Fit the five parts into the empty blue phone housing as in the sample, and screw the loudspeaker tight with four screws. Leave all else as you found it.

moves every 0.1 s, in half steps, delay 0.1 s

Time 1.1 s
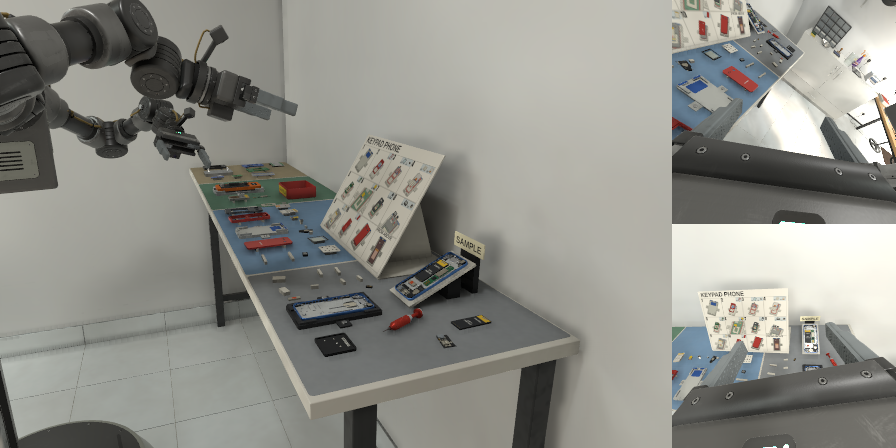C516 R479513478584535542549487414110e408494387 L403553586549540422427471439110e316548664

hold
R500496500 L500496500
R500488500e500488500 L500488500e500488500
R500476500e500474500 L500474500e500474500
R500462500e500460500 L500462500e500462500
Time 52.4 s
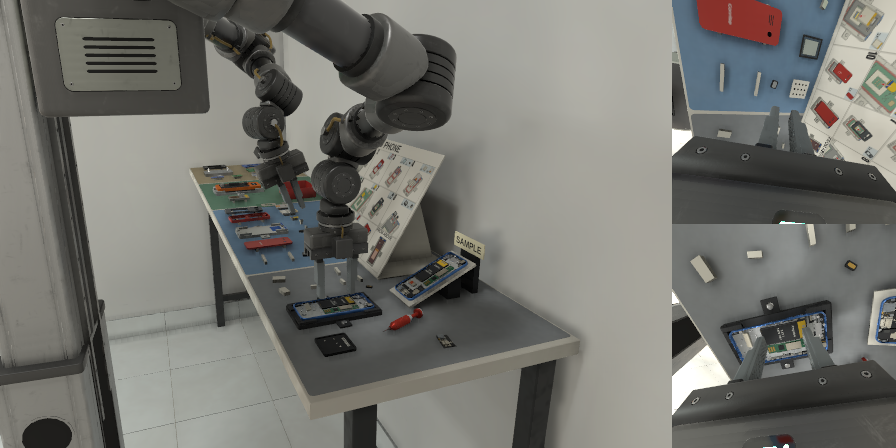C516 R503597467500600500594500535050e529500420 L480573536531594514588466532015e449482584

hold
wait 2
R500508500500500500480
R500516500
R500516500
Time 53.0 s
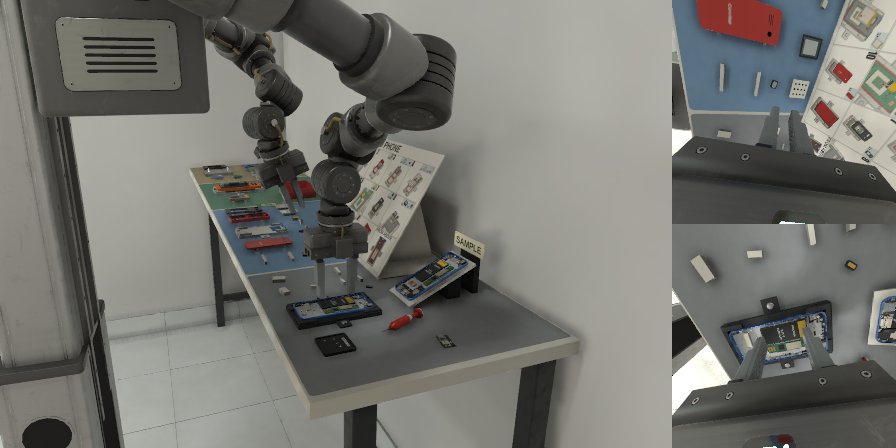C516 R503598467500600500594500535044e529501420 L480573535531594514588466532015e449482584

R500512500
R500508500
R500510500
R500512500
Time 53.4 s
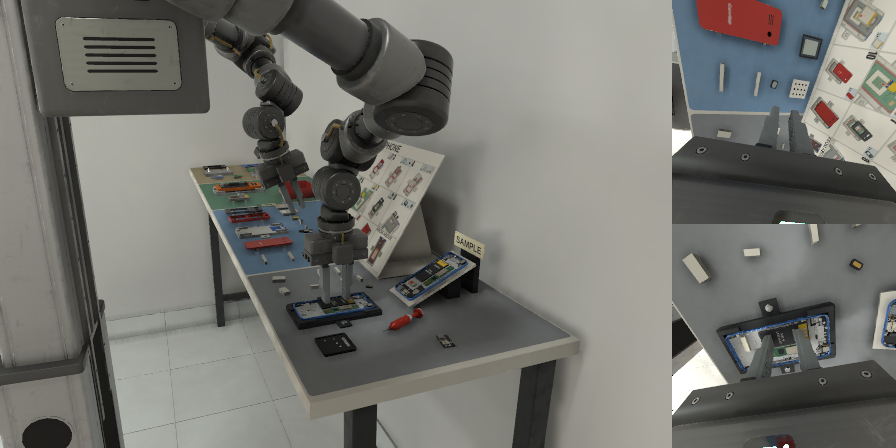C516 R503600467500600500594500535030e528502420 L480573535531594514588466532015e449482584

R500514500
R500516500
R500522500
R500526500
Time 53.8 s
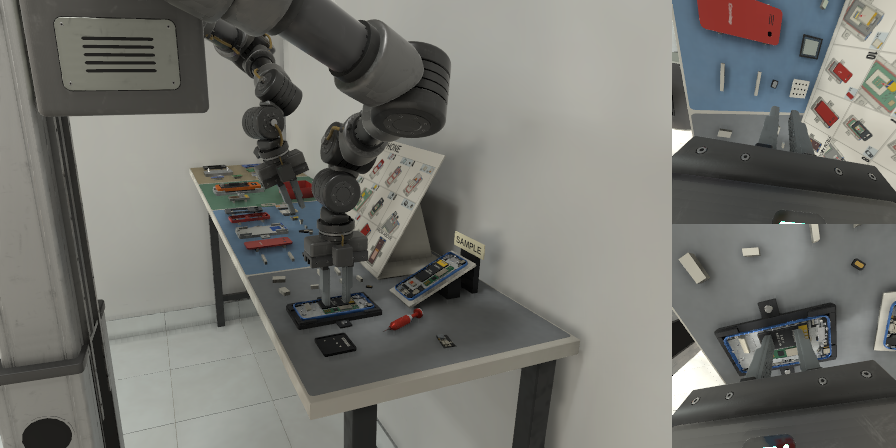C516 R503601467500600500594500535030e528502420 L480573535531594515588466532015e449482584

R500530500
hold
R500528500
R500520500
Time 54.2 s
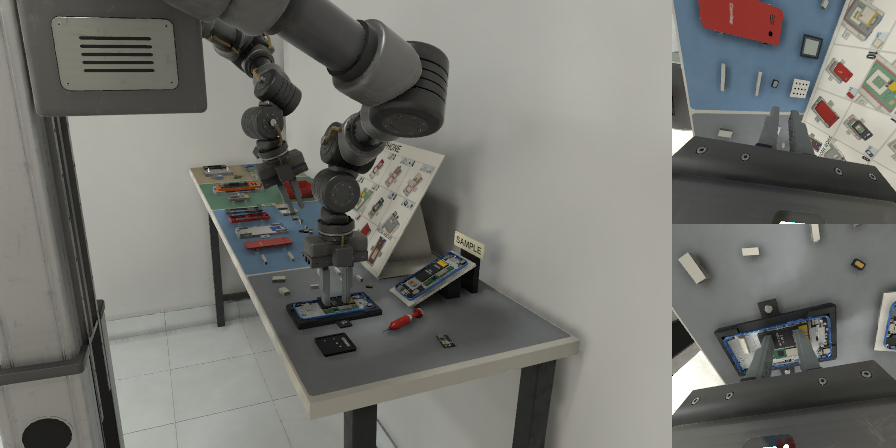C516 R503601467500600500594500535030e528502420 L480573535531594515588465532015e449482584

R500510500
R500500500
R500492500500500500510
R500482500
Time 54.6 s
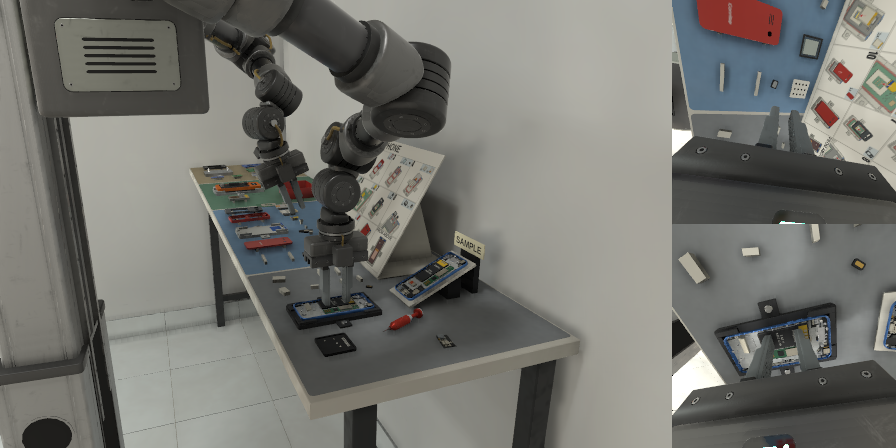C516 R503601467500600500594500535030e528502420 L480574536531594514588466532015e449482584

R499478497501500498520
R499482497
R498488499
hold
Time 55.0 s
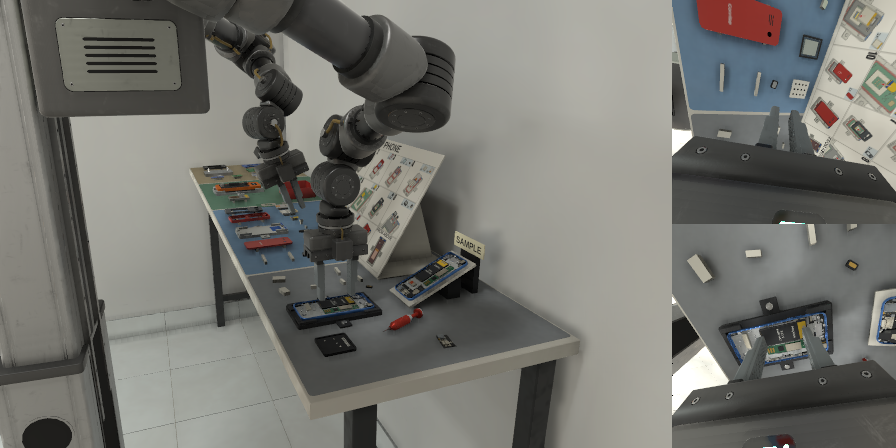C516 R503597467500600500594499535050e529500420 L480573535531594514588466532015e449481584

hold
R500500500
hold
hold
R510500492500510500497
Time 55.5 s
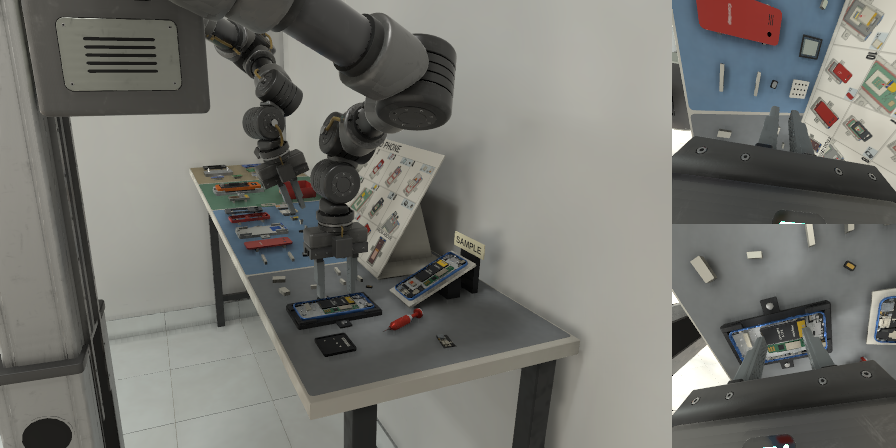C516 R503597467500600500594500535050e529500420 L480573536531594514588466532015e449482584

R523500481500524500500
R544500466499544502500
R563500454500562500489
R580500441500582500500
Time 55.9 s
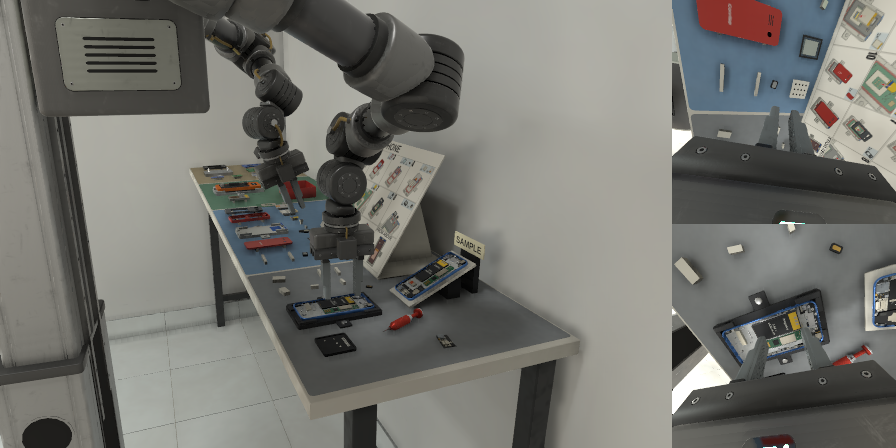C516 R508597463500600500599500515040e534500413 L480574536531594514588466532015e449482584

R592500434502594501492
R598500429502600501500
R598500429500600500493
R598498429498600499500
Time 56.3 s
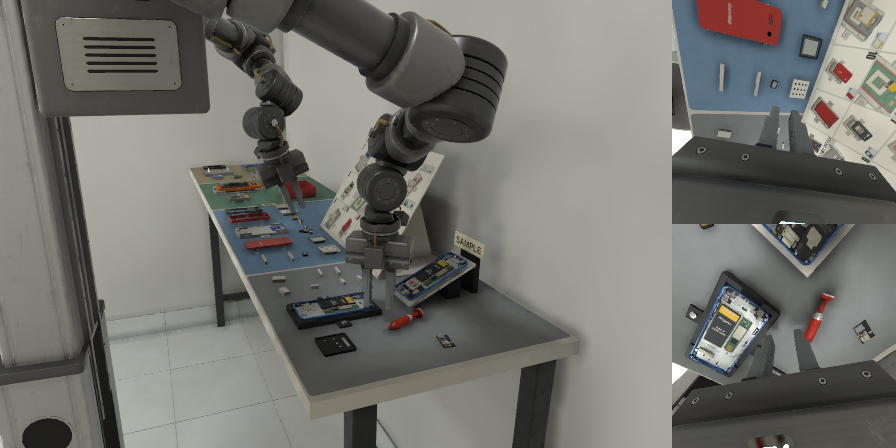C516 R526596450499600500588501453022e540502394 L480573535531594514588466532015e449482584

R597498430498600499495
R588500437501590498500
R573502446501578498500
R552506461500554500500
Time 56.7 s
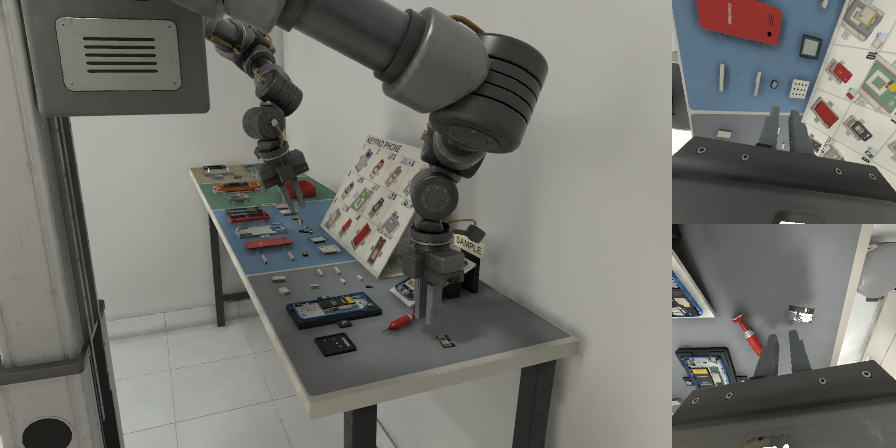C516 R545596437500600500542500409016e543502380 L480574535531594514588466532015e449482584

R532508475500534500500
R513508489500516500500
R504504498500506500497
R502500501500500500497
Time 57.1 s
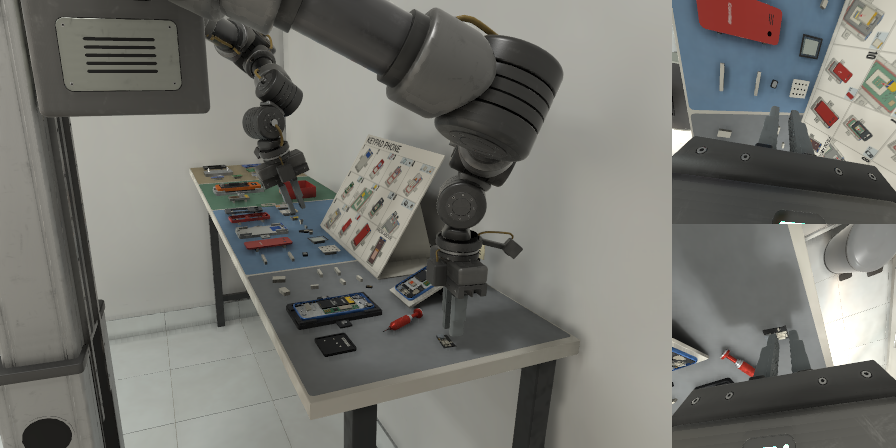C516 R550598432500600500521500402016e543503378 L480574535531594514588466532015e449482584

R500498500501498498497
hold
R500500500500500500500
hold
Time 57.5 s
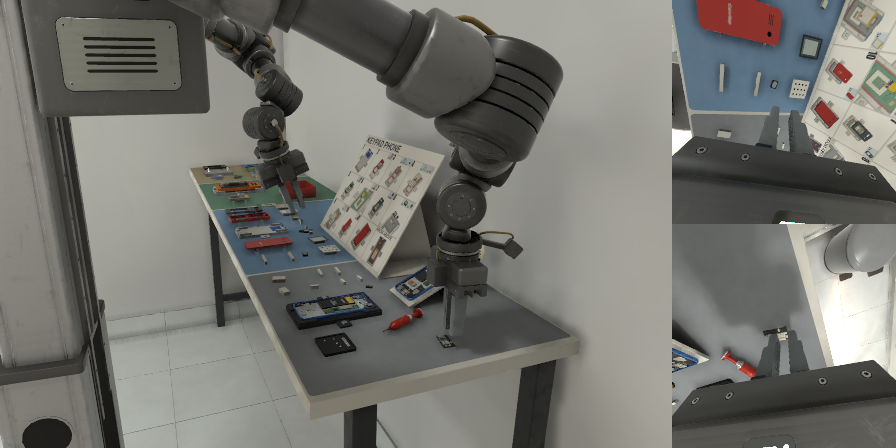C516 R550598432500600501522501402013e543503378 L480574535531594514588466532015e449482584

R500500500
hold
hold
R496512502498498499500
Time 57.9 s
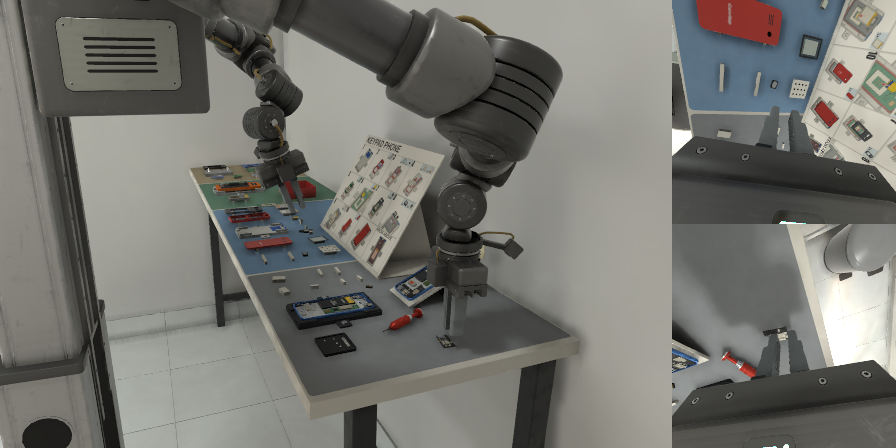C516 R550598432500600500521500402013e543503378 L480574536531594514588466532015e449482584

R494524506498496499500
R494530506
R495528504
R497518501
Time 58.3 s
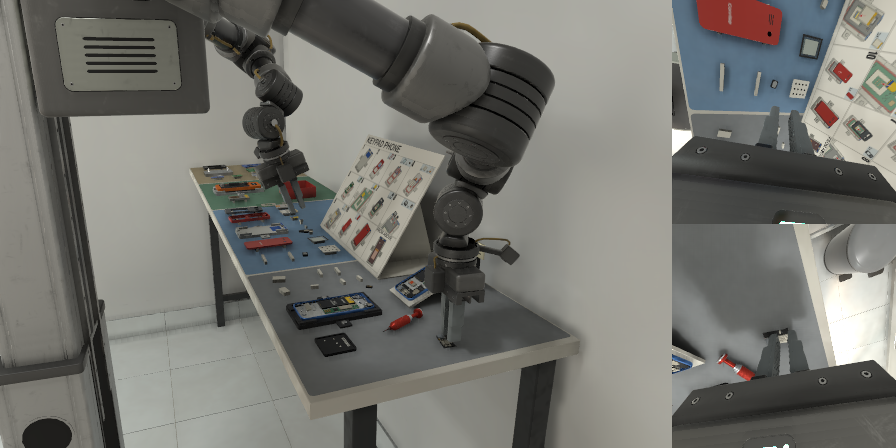C516 R550602433500600499523499403013e541506380 L480574536531594514588466532015e449482584

R500508500
hold
R500500500500500500497
hold
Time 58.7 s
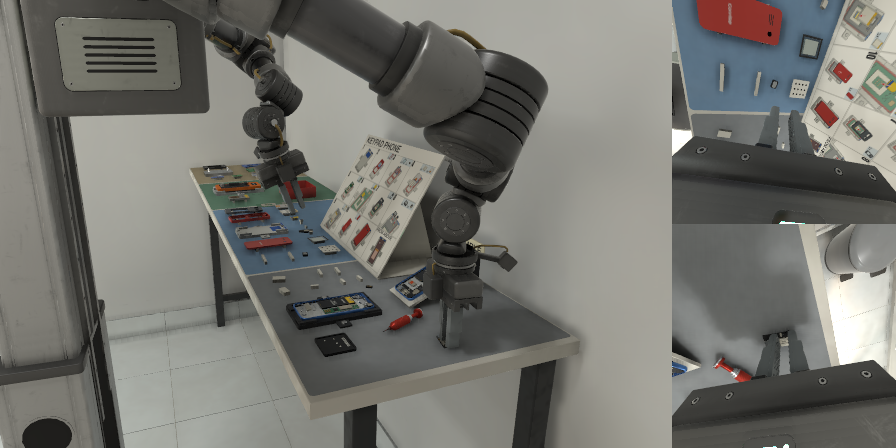C516 R549603433500600500523500403013e541506380 L480573535531594514588466532015e449482584

hold
R501502498500500500497
hold
hold
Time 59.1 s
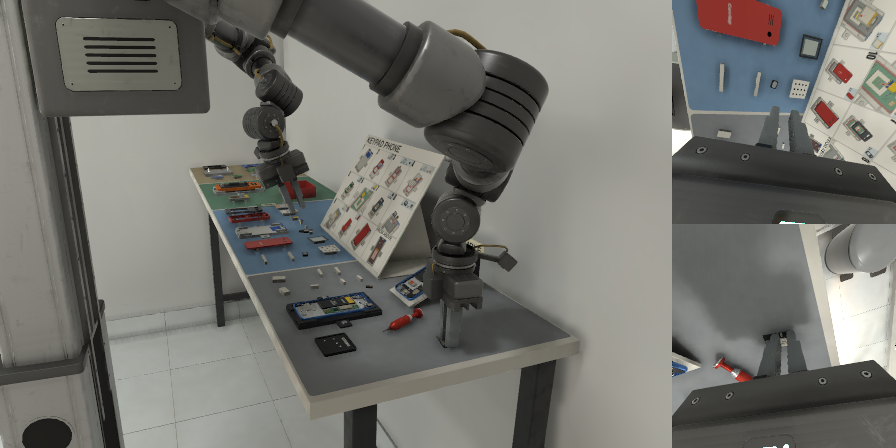C516 R549603433500600500523500403010e541506380 L480574536531594514588466532015e449482584

hold
hold
R500488500
R496472502
R478454510500498500500
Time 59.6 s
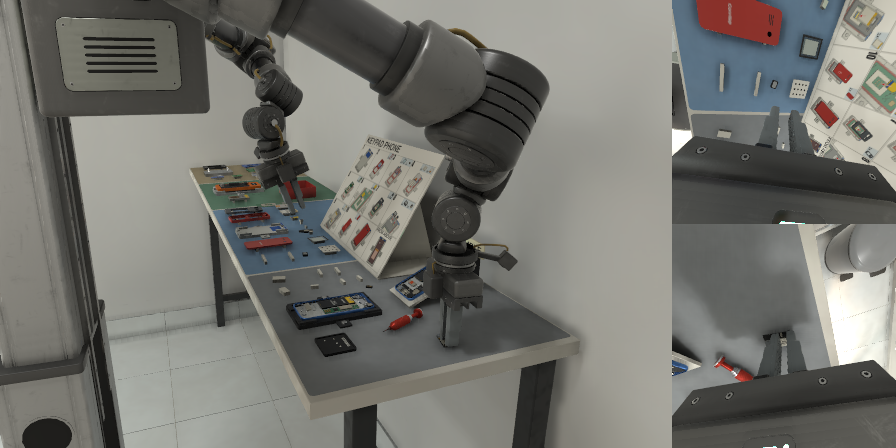C516 R549601434500600500523500403009e542505380 L480574535531594514588466532015e449482584

R454446518500496500500e514470504
R423460530500492500500e510472525
R399480539500492500500e503476549
R383496546500490500500e492494563
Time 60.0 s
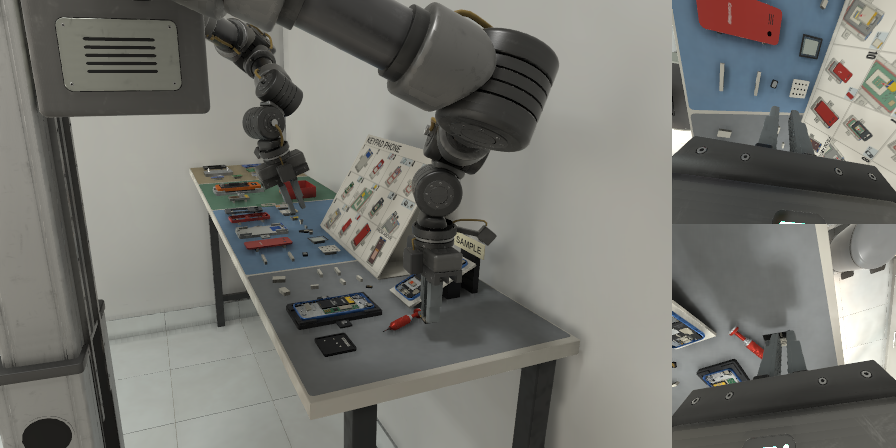C516 R536594439500600500527500404009e543500384 L480573535531594514588466532015e449482584

R382500547500490500500e486494576
R383502546499490502500e478502582
R383500546499490502500e474492592
R383500546500490500500e464502593
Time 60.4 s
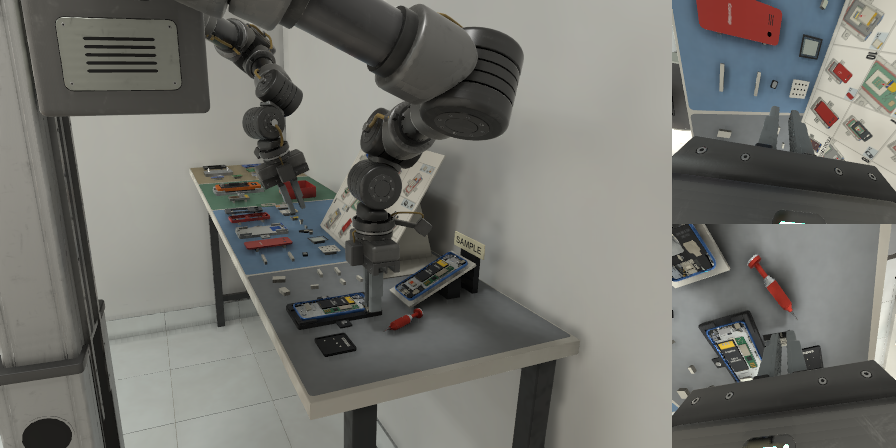C516 R513594448500600500533500406009e540500400 L480574535531594514588466532015e449482584

R385500547500490500500
R392504542500492500500
R409510533500492500500
R441520523
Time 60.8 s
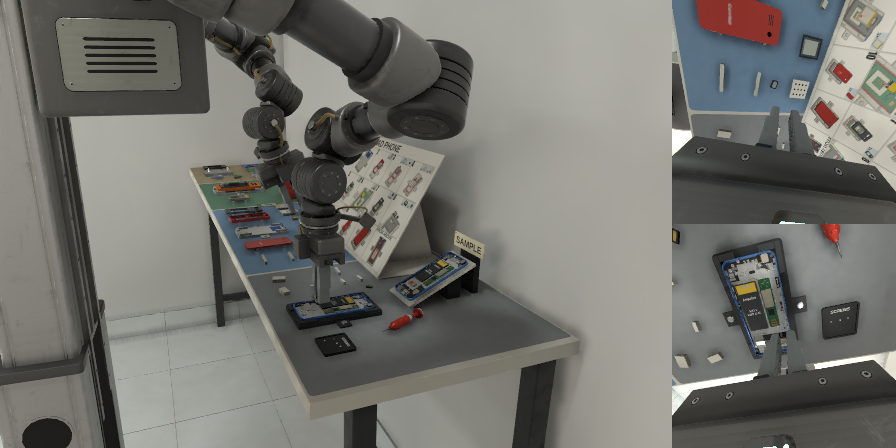C516 R492595456501600500539499408009e530503416 L480574536531594514588466532015e449482584

R470524510
R491518504
hold
hold
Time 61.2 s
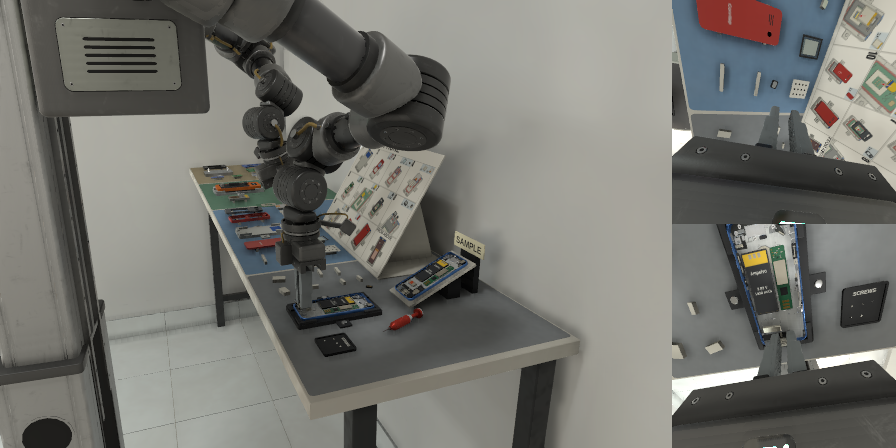C516 R488598458501600500540499408009e527506418 L480574535531594514588466532015e449482584

hold
hold
hold
R501500498
hold
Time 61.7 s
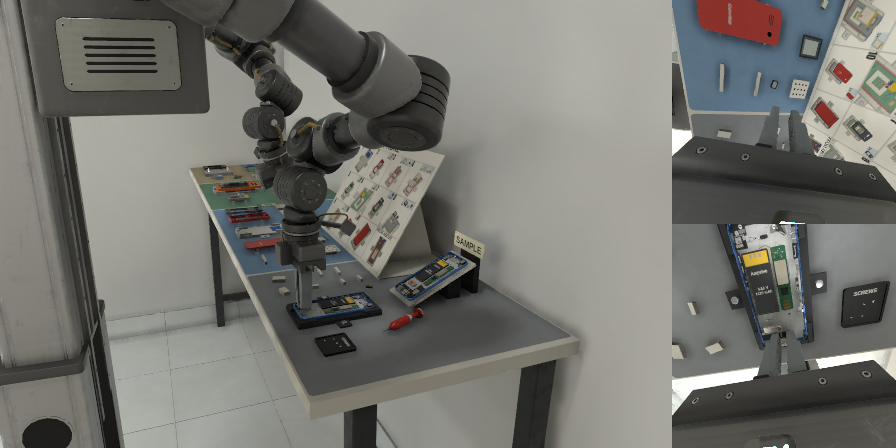C516 R488598458501600500540500408009e527506418 L480574536531594514588466532015e449482584

hold
hold
R500508500
R501514498
R499514497
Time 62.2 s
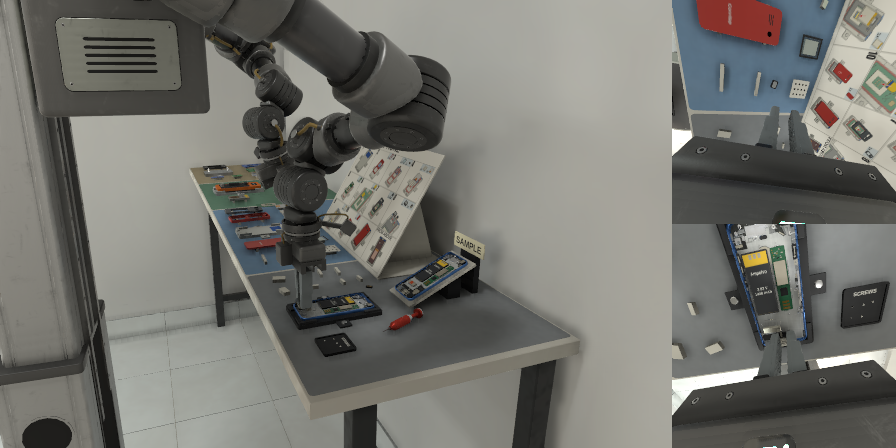C516 R488599458501600500540499408009e527507418 L480574536531594514588466532015e449482584

R501508498
R500506500
R500506500
R500506500
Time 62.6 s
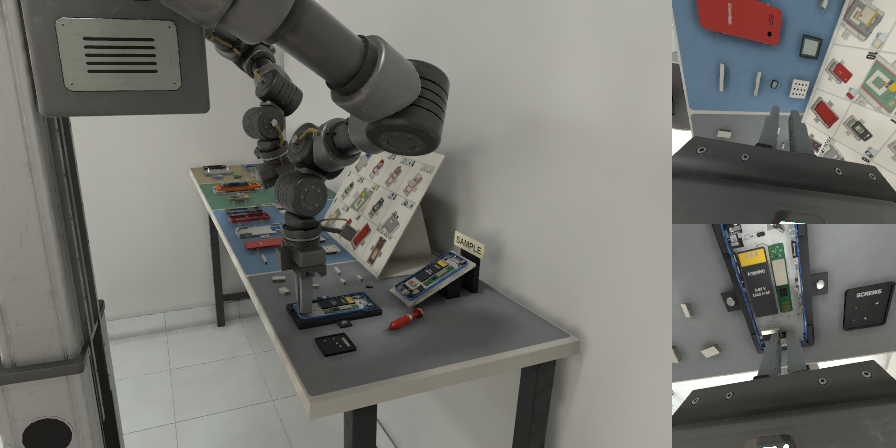C516 R488600457501600500540500408009e526508417 L480573535531594514588466532015e449482584

R500506500
R500508500499500502500
hold
hold
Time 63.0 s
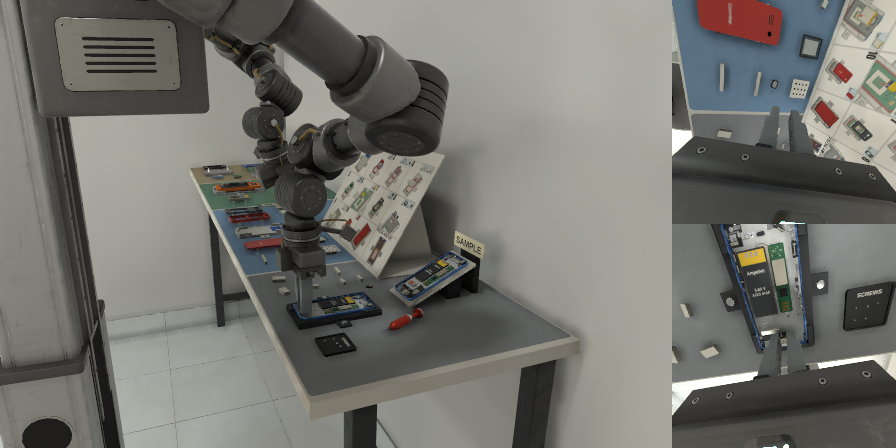C516 R488601457500600500540500408009e526508417 L480573535531594514588466532015e449482584

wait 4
R500506500
R500502500
R500500500
R499498502
hold
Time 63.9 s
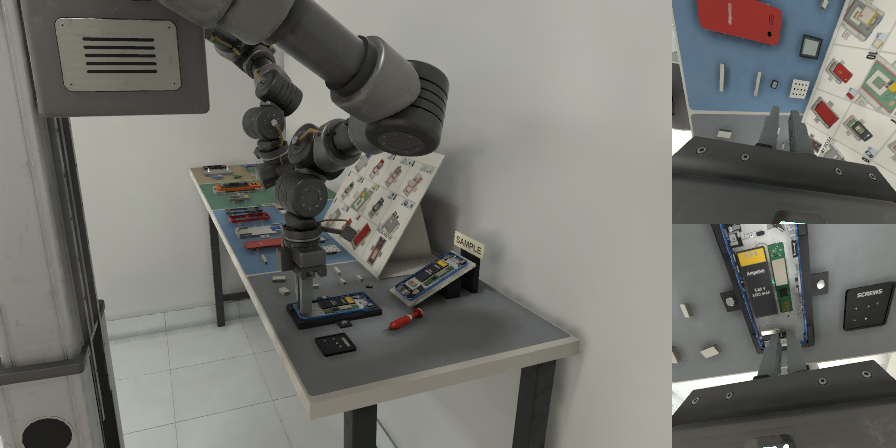C516 R488601457500600499540499408009e526508417 L480574536531594514588466532015e449482584

hold
R498502499
R500504500
R500506500
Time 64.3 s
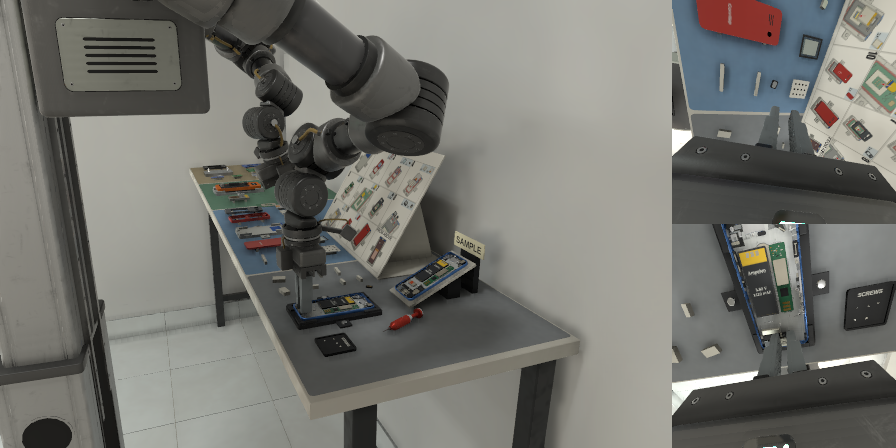C516 R488600458500600499540499408009e526508417 L480573535531594514588466532015e449482584

hold
R500508500
hold
hold
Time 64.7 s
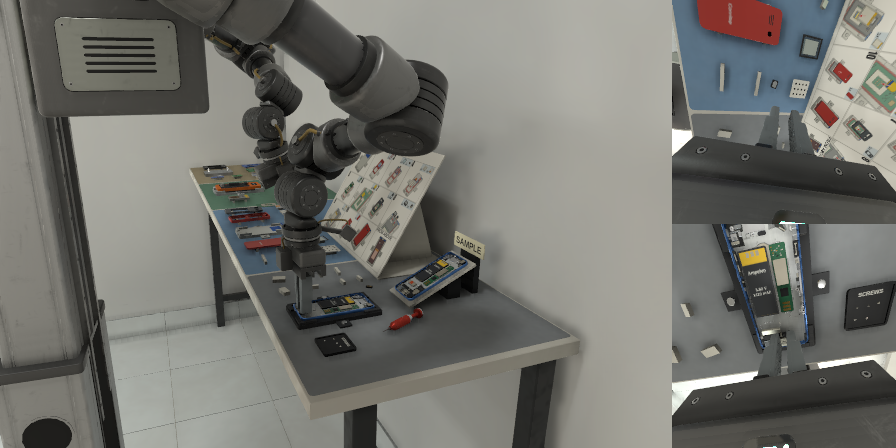C516 R488601458500600500540499408009e526508417 L480573535531594514588466532015e449482584

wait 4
R500506500
R500502500
R500500500
R501498498
hold
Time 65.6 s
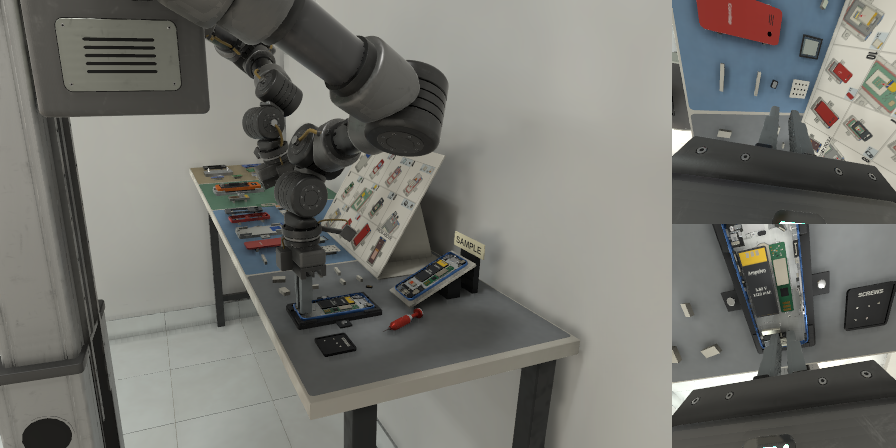C516 R488601458500600499540499408009e526508417 L480574536531594514588466532015e449482584

R498500499
R498502499
R498504499
R500504500
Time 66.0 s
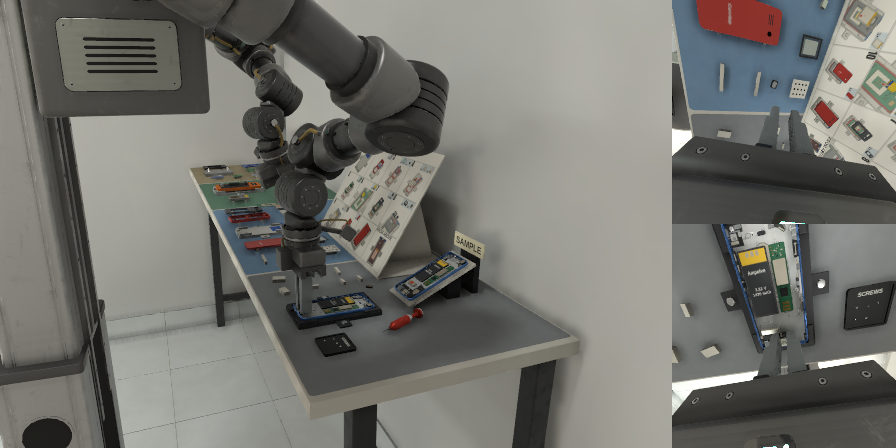C516 R488600458500600500540499408009e526508417 L480573535531594514588466532015e449482584

R500506500
hold
R500508500
hold
hold
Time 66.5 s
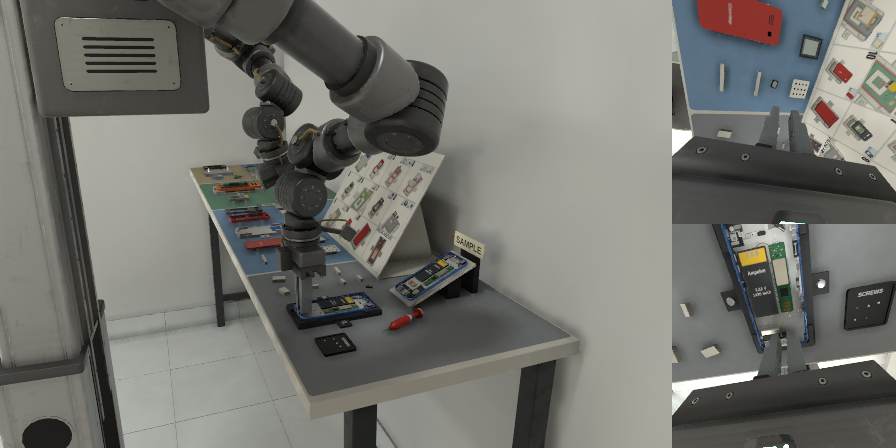C516 R488601458500600500540499408009e526508417 L480573535531594514588466532015e449482584

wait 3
R500504500
R500502500
R500500500
R500498500
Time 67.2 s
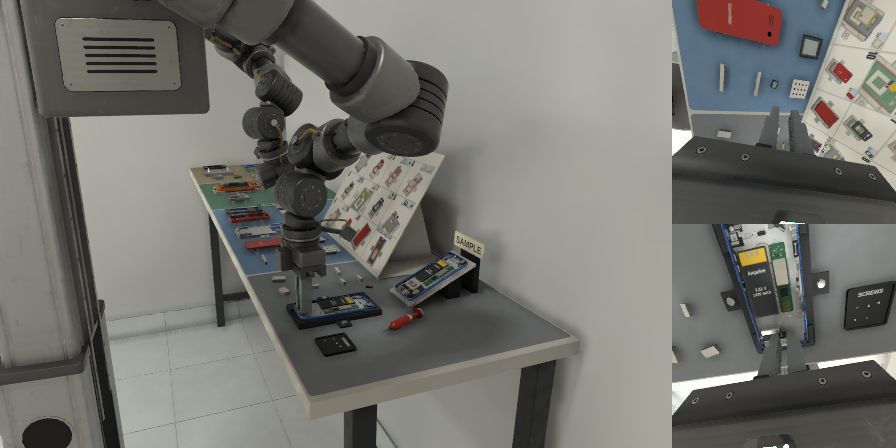C516 R488601458500600499540499408009e526508417 L480574535531594514588466532015e449482584

hold
R498500499
R498502499
R500504500
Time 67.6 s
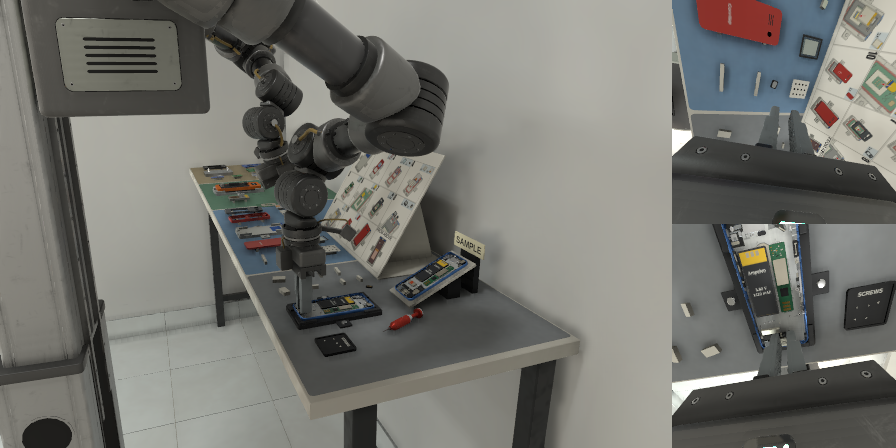C516 R488600458500600499540499408009e526508417 L480573536531594514588466532015e449482584

R500506500
hold
hold
R500508500
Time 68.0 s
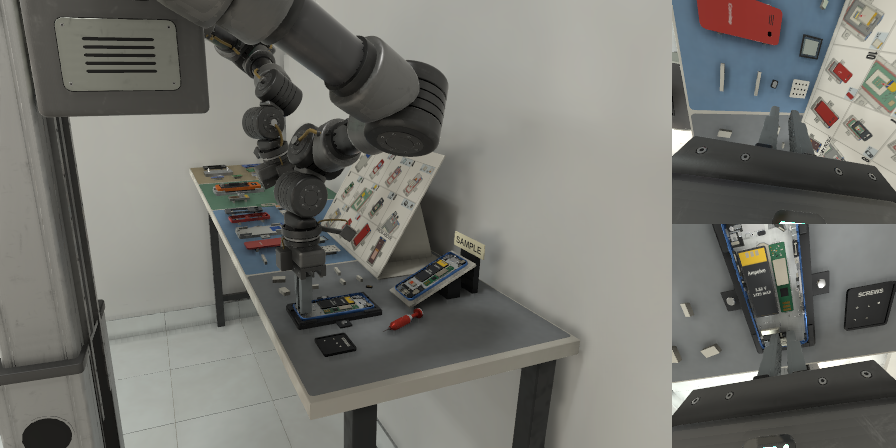C516 R488601458500600500540499408009e526508417 L480573535531594514588466532015e449482584

hold
hold
hold
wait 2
R500508500500500500504
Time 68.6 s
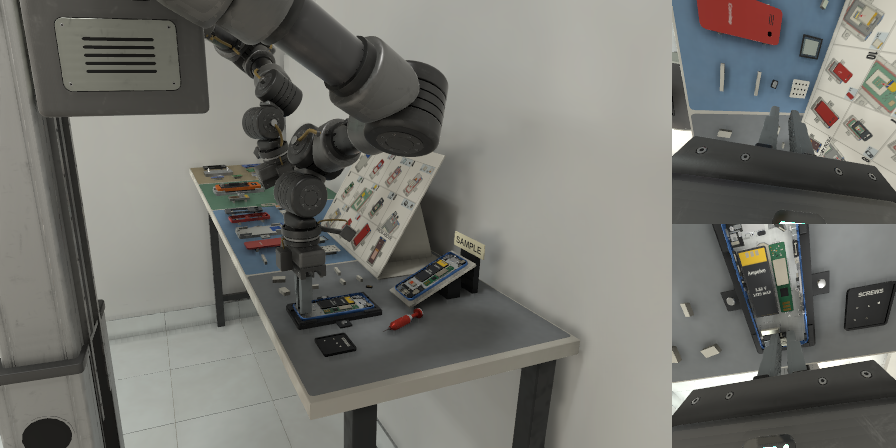C516 R488601458500600500540499408009e526508417 L480573535531594514588466532015e449482584

hold
R500504500
R500496500
R500488500
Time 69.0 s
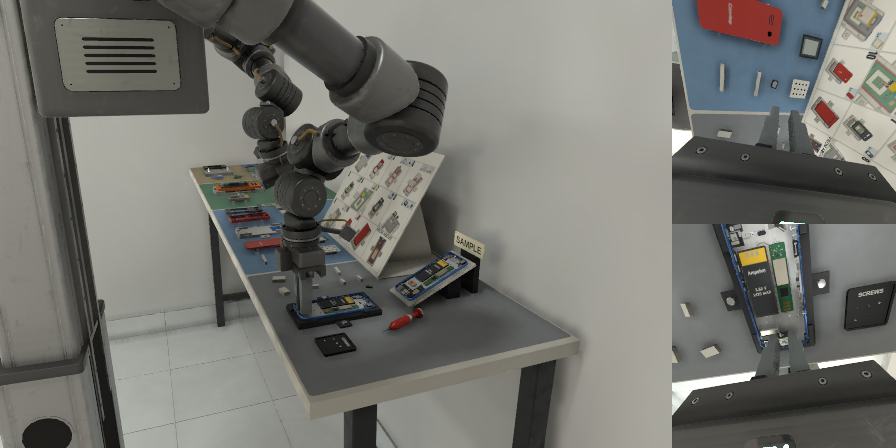C516 R488600458501600500540499408013e526508417 L480574535531594514588466532015e449482584

R500480500
R498482499
hold
R501498498
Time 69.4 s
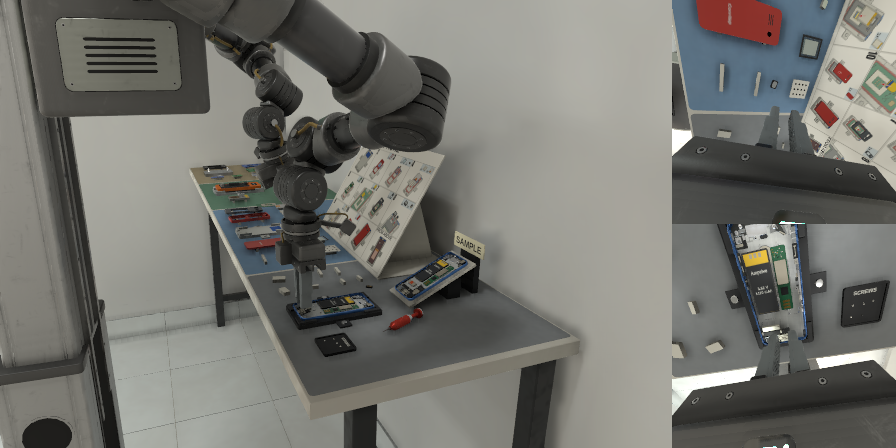C516 R487597458500600500540500408013e527506418 L480573535531594514588466532015e449482584

hold
hold
hold
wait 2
R498500499500488500487
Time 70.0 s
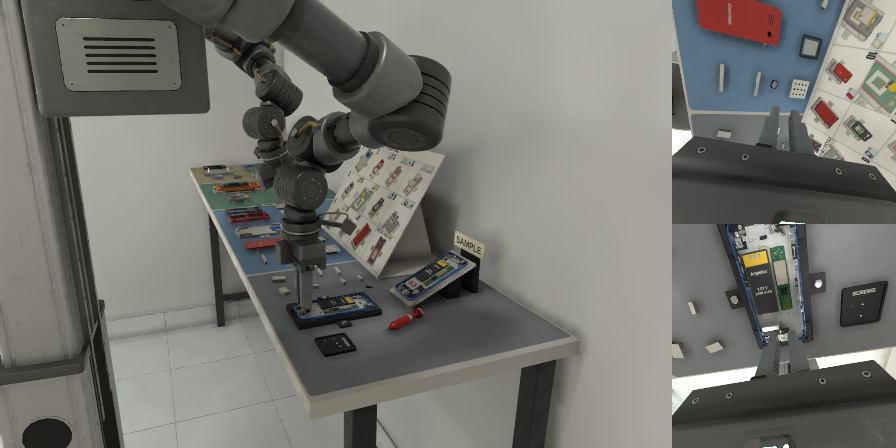C516 R488597457500600500540499408013e527506418 L480573535531594514588466532015e449482584

R500500500500476500500
R500500500499466502500
R500502500499462502500
R499502502500458500500
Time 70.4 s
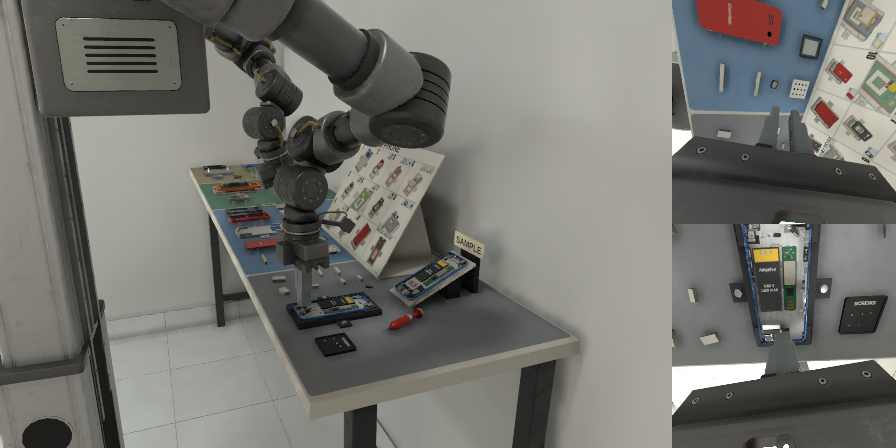C516 R488598457500600499557499418000e527505419 L480574536531594514588466532015e449482584

R500500500500456500500
R500500500500456500500
R500500500502458501500
R498500499500458500500e504482509
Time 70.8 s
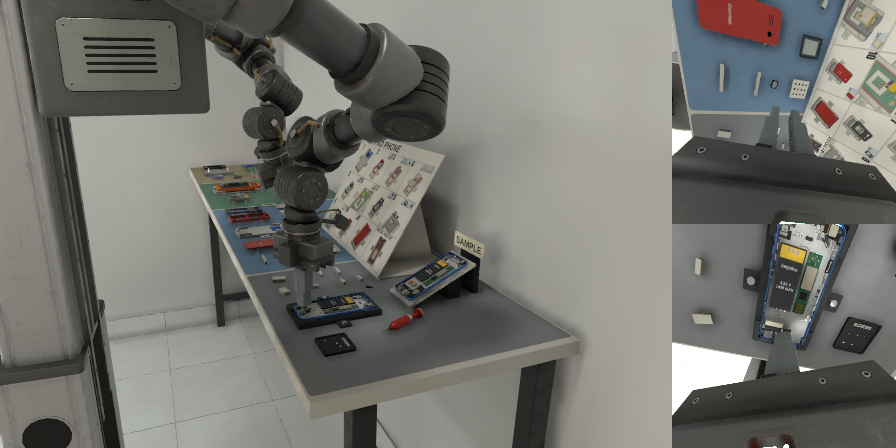C516 R488598458500600500579500438000e528503420 L480574536531594514588466532015e449482584

R501500498500458500500
R499500502500458500500e500500500
R500502500500458500500e501510491
R498502499500458500500
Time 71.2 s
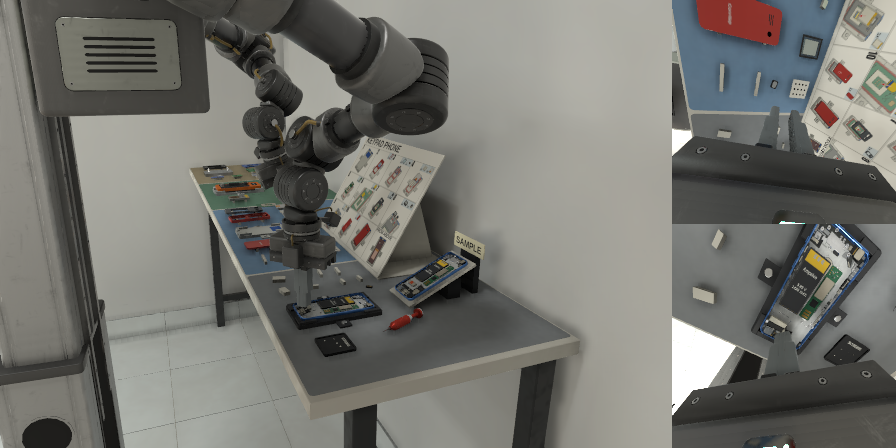C516 R488598458500600500593500464000e528502421 L480574536531594514588466532015e449482584

R501500498500458500500
R500500500500458500500
R500500500500458500500e501502498
R499500502500458500500e500510493
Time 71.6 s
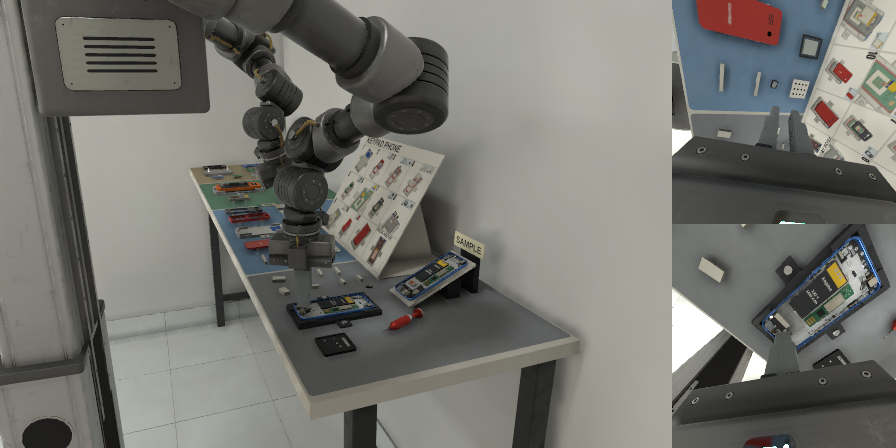C516 R488598458500600500600500492000e528501421 L480574536531594514588466532015e449482584

R500500500500458500500
R501500498500456500500
R501500498500458500500
R500500500500462500500e500504496
